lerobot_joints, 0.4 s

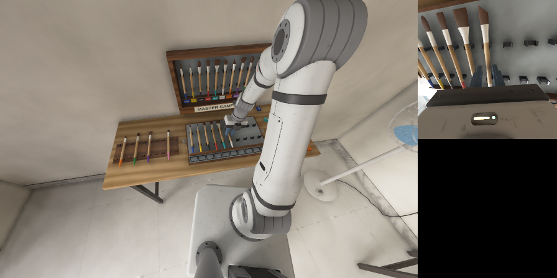R joints -5 24 127 21 33 -27, 457 77 34, -4 19 -98, 23 -95 -20, 22. Torso joints 448. Base. Camera -6 155 655, 55 4 -83, 8 -100 0
{"j1.pos": -4.9, "j2.pos": 23.6, "j3.pos": 127.2, "j4.pos": 21.1, "j5.pos": 32.6, "j6.pos": -26.9, "grip.pos": 20, "t1.pos": 448.3, "forward.pos": 0.0, "left.pos": 0.0, "turn_left.pos": 0.0}

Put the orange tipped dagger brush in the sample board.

{"j1.pos": -13.0, "j2.pos": 19.1, "j3.pos": 127.3, "j4.pos": 17.5, "j5.pos": 35.1, "j6.pos": -15.5, "grip.pos": 20, "t1.pos": 448.3, "forward.pos": 0.0, "left.pos": 0.0, "turn_left.pos": 0.0}
